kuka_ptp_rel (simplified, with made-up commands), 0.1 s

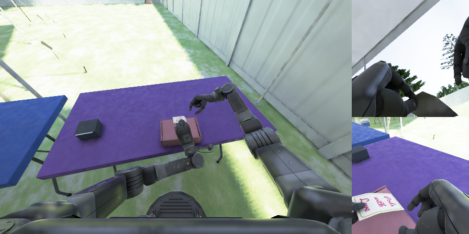R joints 54 17 -28 47 83 -79 -24, 572 -110 937, -40 48 -78, 75 66 3, 17, tips 15 24 124, 15 70 126, 6 43 74, -9 40 66, -21 39 60. L joints 30 -5 -79 63 -81 -97 110, 493 -31 927, 92 29 -26, -20 -21 -96, 0, tips 15 -43 124, 16 -53 125, 6 -45 63, -10 -43 56, -22 -42 51. Torso joints 364. Base. Head 0 49. Camera 73 -2 1453, 66 0 -75, 0 -100 0

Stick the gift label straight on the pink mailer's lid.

R: PTP_REL {A1 -0.03, A2 -0.04, A3 -0.01, A4 -0.12, A5 0.00, A6 0.05, A7 -0.12}
R: GRIP(17.6)
L: PTP_REL {A1 -0.07, A2 0.04, A3 -0.07, A4 -0.18, A5 -0.22, A6 0.10, A7 0.29}
